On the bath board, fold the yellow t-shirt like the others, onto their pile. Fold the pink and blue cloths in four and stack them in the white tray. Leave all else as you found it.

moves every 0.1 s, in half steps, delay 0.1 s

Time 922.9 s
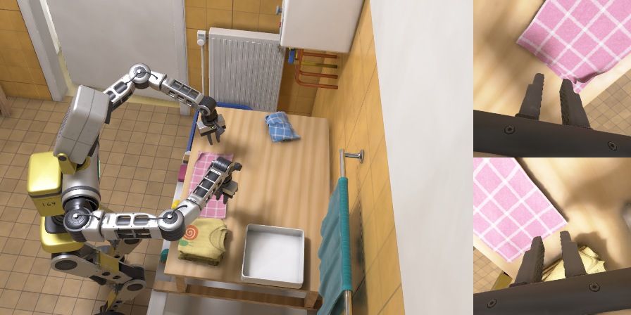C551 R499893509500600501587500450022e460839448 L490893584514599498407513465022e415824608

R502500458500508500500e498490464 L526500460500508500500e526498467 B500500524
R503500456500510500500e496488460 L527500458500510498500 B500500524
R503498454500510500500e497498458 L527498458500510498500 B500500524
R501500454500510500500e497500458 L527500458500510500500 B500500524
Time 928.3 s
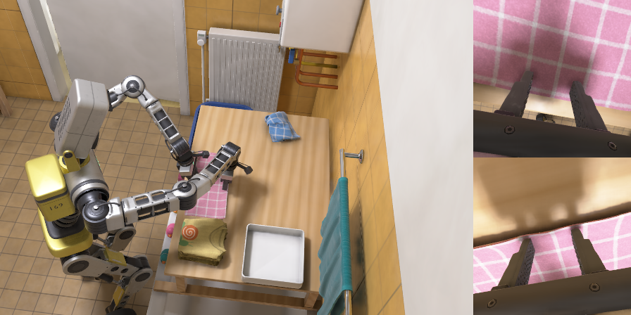C551 R503914544492600501489500401048e466850485 L471914548525597497489500401048e412821590

hold
R500502500 L500502500
R500506500 L500506500
R500508500 L500508500
R500508500 L500508500
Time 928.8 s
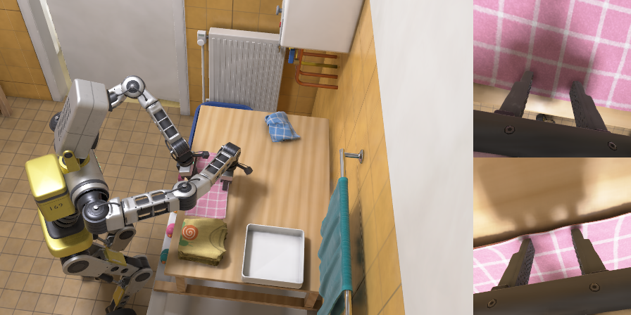C551 R503915544492600501489500401048e466850485 L471915548525597497489500401048e413822590

R500508500 L500506500
R500508500 L500506500
R500508500 L500506500
R500508500 L500508500
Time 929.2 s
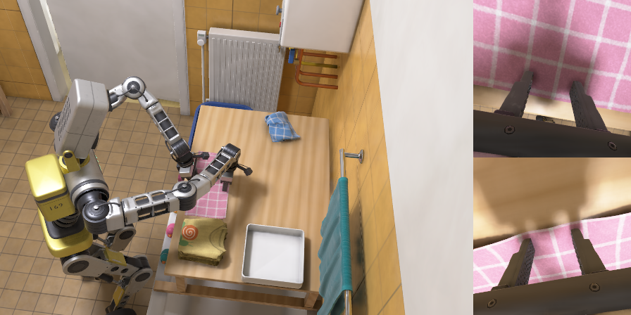C551 R503916544492600501489500401048e466851485 L471916548526597497489500401048e413822589

R500508500
R500510500 L500508500500500500500
hold
hold
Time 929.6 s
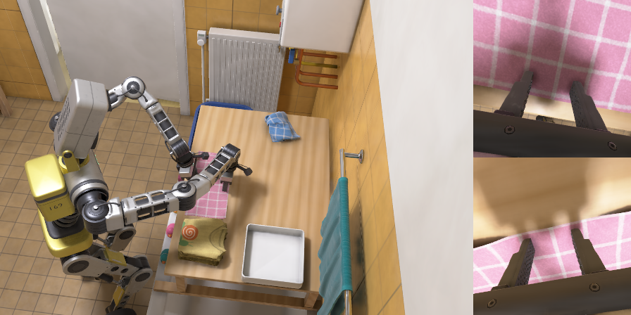C551 R503916544492600501489500401048e466851486 L471916548526597497489500401048e413822589

R500508500500500502500
hold
hold
R500510500500500500490 L500506500500500500490
R500508500500500500490 L500506500500500500490
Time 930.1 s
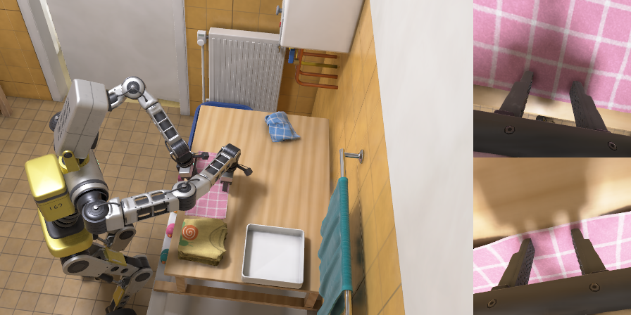C551 R503916544492600501489500401045e466851486 L471916548526597497489500401048e413822589

R500508498500500502490 L500508502500500500490
R500508500500500502490 L500508502500500502490
R500508500500500500490 L500508502500498502490
R500508500500500500490 L500508502500498502490
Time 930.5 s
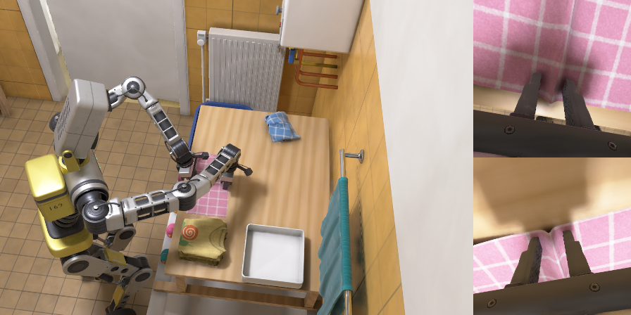C551 R503916544492600501489500401026e466851486 L471916547526597497489500401021e413822589

R500510500500500502490 L498508502500500500490
R500510500500500502491 L498508500500500500490
R500508500500500500492 L500508502500500502494
R500508500500500500495 L500508502
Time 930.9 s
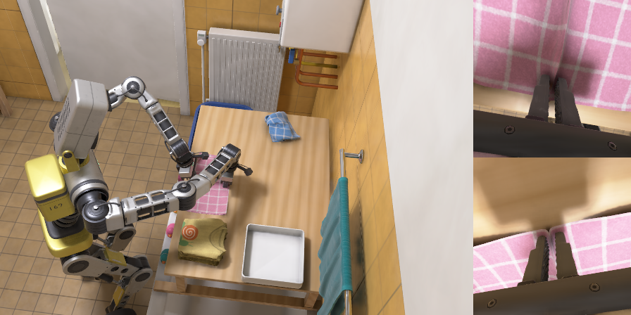C551 R503916544492600501489500401008e466851486 L471916547526596497489500401002e413822589

R500510500
hold
hold
hold
R500508500 L500510502
hold
L500508502
R500510500
hold
hold
hold
hold
R500508500
hold
hold
R500510500
hold
hold
hold
L500510502
R500508500
L500508502
R500510500
hold
hold
hold
hold
R500508500 L500510502
hold
L500508502
R500510500
hold
hold
hold
hold
hold
R500508500 L500510502
hold
L500508502
R500510500
hold
hold
hold
hold
hold
R500508500 L500510502
hold
R500510500 L500508502
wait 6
R500498498 L500500502
R500486498 L498488502
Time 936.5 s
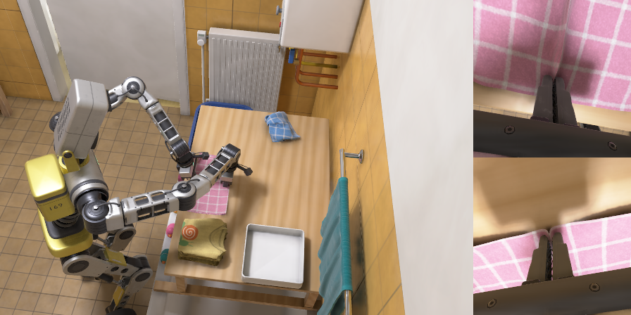C551 R503916544492600501489500401004e466851485 L471916547526597497489500401002e413822589

R500468500 L500470502
R498454500 L498456502
R500450500500500502500 L498452502
R502454500 L500454502
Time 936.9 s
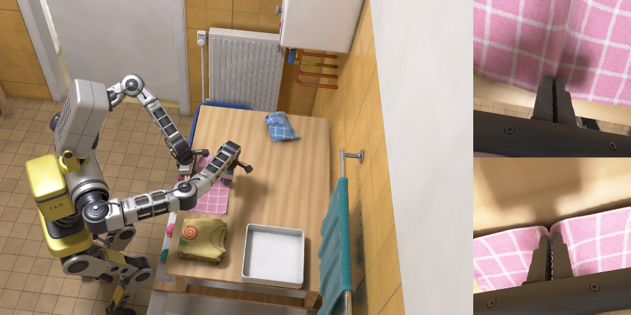C551 R503909544492600501489500401004e467847484 L471909548526597497489500401002e411818591

R500462500 L500464500
R500472498 L500474500502502500500
R500486500 L500486500
R500496500
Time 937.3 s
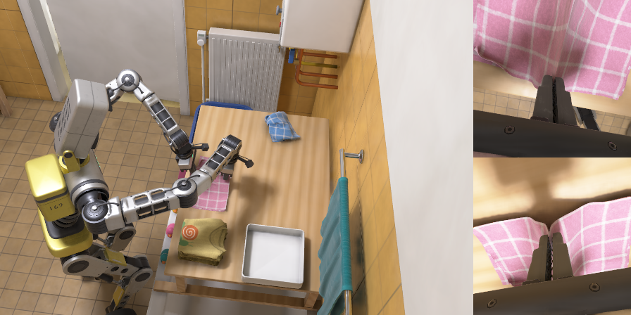C551 R503902544491600501489500401004e467844484 L471902548526597498488501401002e409815592

hold
hold
hold
R502484500 L500484500
R502462500 L500462500
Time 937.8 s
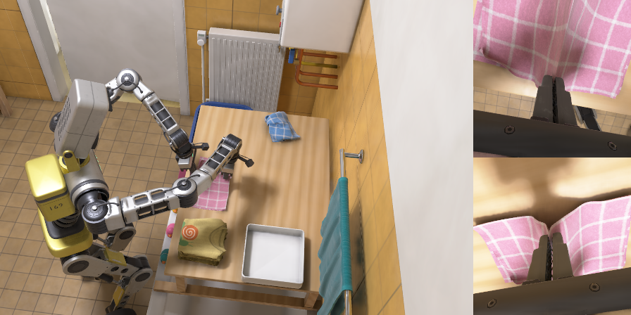C551 R503901544491600501489500401004e467843484 L471902548525597498488501401002e409814592

R500440500 L498440498
R500428502 L498428498
R502424500 L500424500500498500500
R500426500498500498500 L500426500
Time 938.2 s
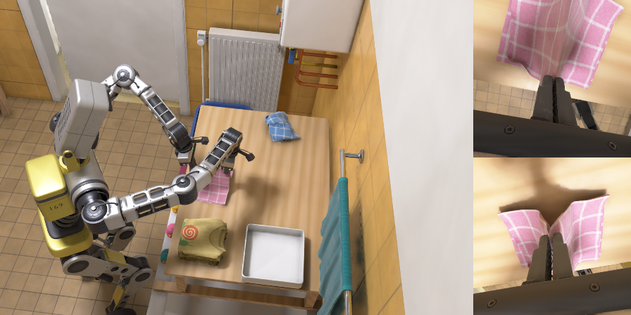C551 R503888544491600501489500401004e466836485 L471888548526597498488501401002e405809593

R500430500 L500430500
R500434500500502500500 L500434500500502502500
R500438498502510500500 L502438502500508500500e484478497
R500442496504518498500 L502442504504516498500
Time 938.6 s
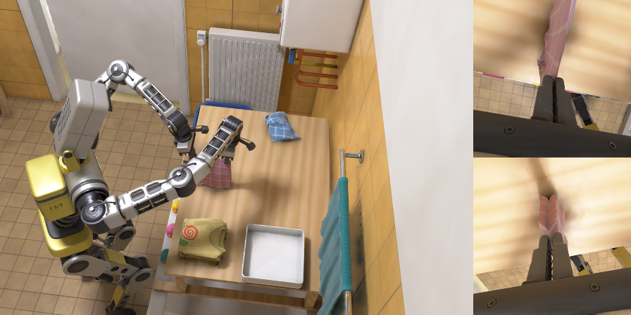C551 R503873544491600501487500401004e464829487 L471873548525597497488500401002e401804593

R498444492506524498500 L501444510506524498500
R497446490508526498500 L503446516506528498500
R495450488508528498500 L507450522508528498500
R495454486506528498500 L507454522508528498500
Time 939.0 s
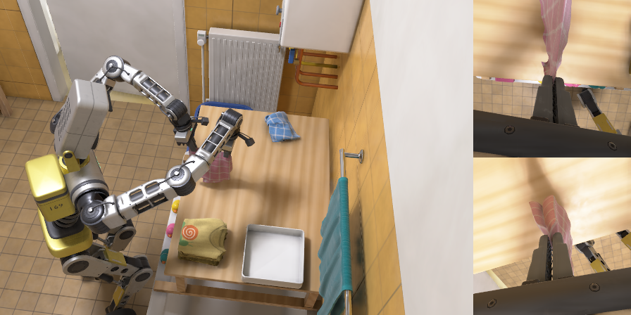C551 R503861542494600507470505405004e465824480 L472861550526596497470505405002e398801594

R495458486506528498500 L507460522508528496500
R495464486508528496500 L507464522506528496500
R495470488508526494500 L507468518508526494500
R495472490508526494500 L507472514508526492500
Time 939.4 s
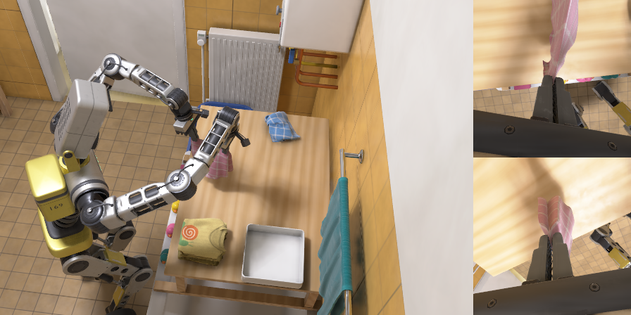C551 R501852539499599514449512415004e466820472 L473852555529596496450512414002e397801596

R493472490508526492500 L507474514508526492500
R492474492508526492500 L509474517508526492500
R493476490508528492500 L511476515508526492500
R492478492508528492500 L511478515508526492500
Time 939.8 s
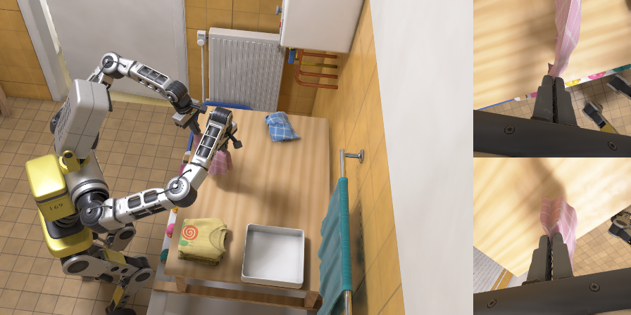C551 R500846537508598520434520427004e466817465 L475846559534594496435520427002e395801598

R492480492509526490500 L511480513510526493500
R490482491509526490500 L513482513511526491500
R490486491508526492500 L515486511509526490500
R490488493508526492500 L513490511508526492500
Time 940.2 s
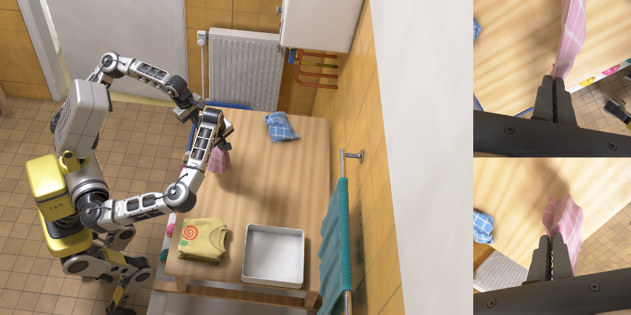C551 R498843535519595523423529443004e466815458 L478842561539592495424529442002e395802599

R492492496506522494500 L512494509506522494500
R494496496504516496500 L510496507504516496500
L506498504502508496500
hold
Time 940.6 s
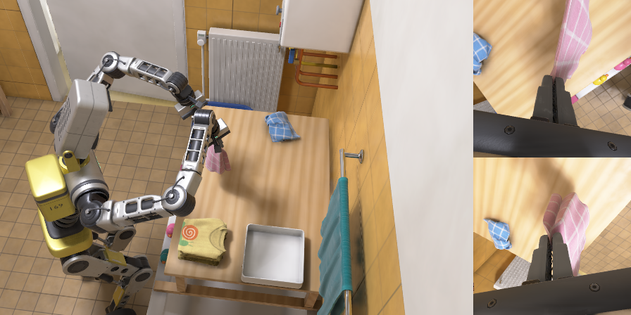C551 R496842535525594524418534454004e465814456 L480842562541591494418534453002e395803600

R498500500500500500500
hold
hold
hold
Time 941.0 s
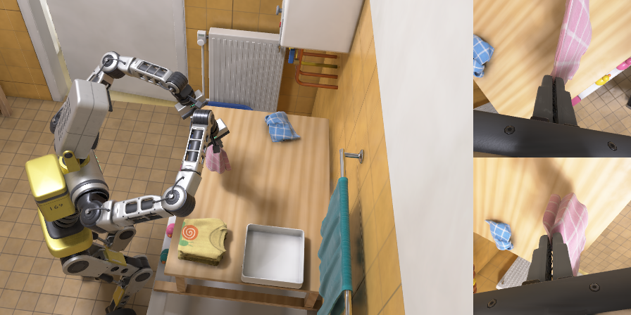C551 R496842535525594524418534454004e465814455 L480842563542591494418534453002e395803600

hold
hold
hold
R500502500 L500502500
R500512500e498508498 L500512500e498506498
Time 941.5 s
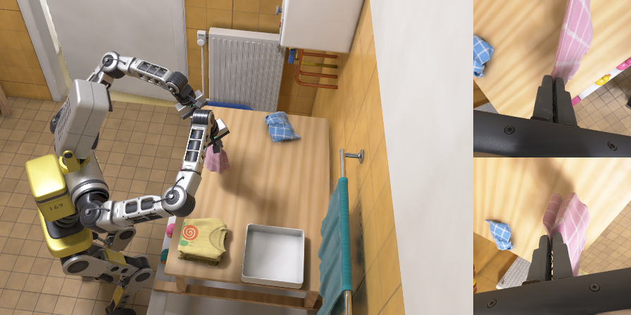C551 R496842535525594524418534454004e465814455 L480842563542591494418534453002e395803600

R502530500e498524498 L500530500e498524496
R502544500e500542498 L500544500e500540498
R500550500e502548496 L500552500e500546502
R500550500e502546496 L500552500e500544502
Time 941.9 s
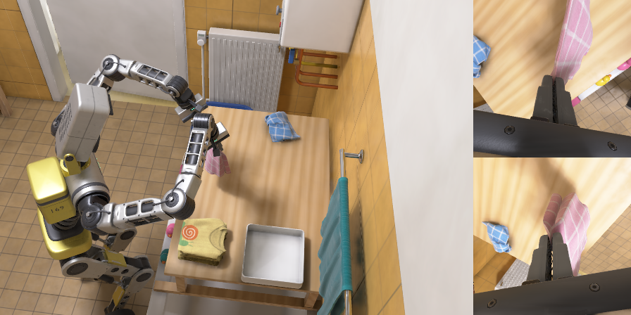C551 R496849535525594524418534454004e465822455 L480849562542591494418534453002e395810600

R500546500e500544498 L500546500e500544500
R500538500e500542500 L500536500e500542498
R500524500e498532502 L500524500e500534496
hold
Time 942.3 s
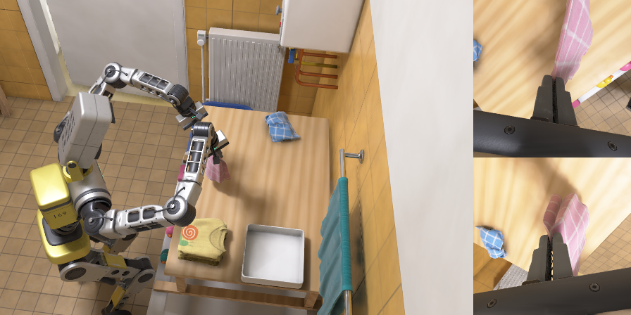C551 R496858535525594524418534454004e465830455 L480859563542591494418534453002e395819600

hold
hold
hold
hold
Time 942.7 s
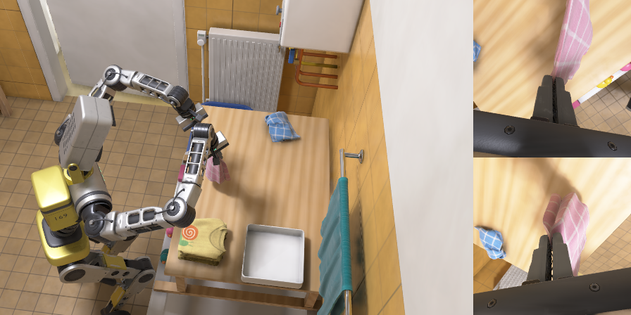C551 R496858535525594524418534454004e465830455 L480858562542591494418534453002e395819600

hold
hold
hold
B500500496
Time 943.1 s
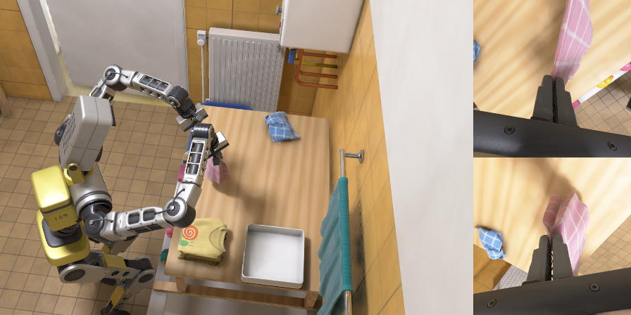C551 R496858535525594524418534454004e465830455 L480859562542591494418534453002e395819600

B500500486
R500500498 B500500472
R500500496 L500500498 B500500459
B500500448
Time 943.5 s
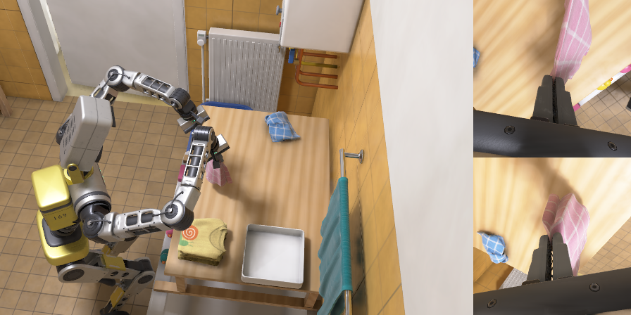C551 R498859527526594523416534458004e461830448 L483859556541591491416534458002e402819597

L500500498 B500500438
R500500498 B500500431
L500500498 B500500426
R500500498 B500500424
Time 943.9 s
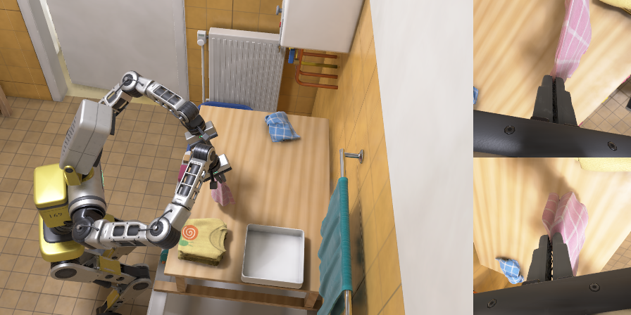C551 R500859501530594517409534475004e448831429 L491859532539591484410534475002e420819587

B500500424
B500500426
B500500430
B500500437
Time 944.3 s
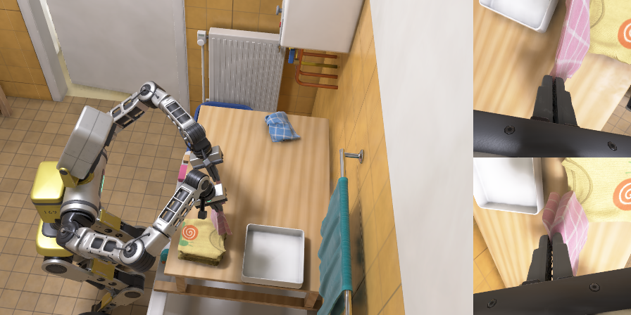C551 R496859470533594510406534496004e430831411 L494859502534591476406534495002e437819572

B500500447
B500500458
R502500502 B500500470
L500500504 B500500483
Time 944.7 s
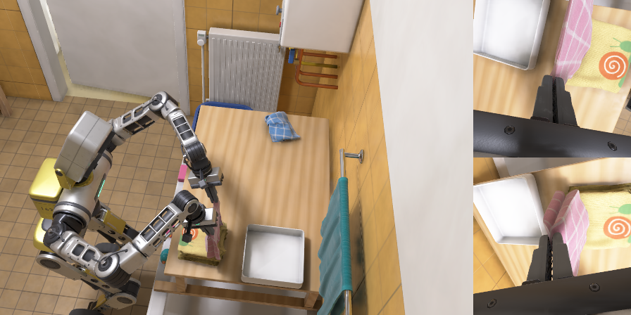C551 R489858450534594505406534510004e417831403 L493859482530591471407534509002e446819562

R502500504 L502500504
hold
R500500500
hold
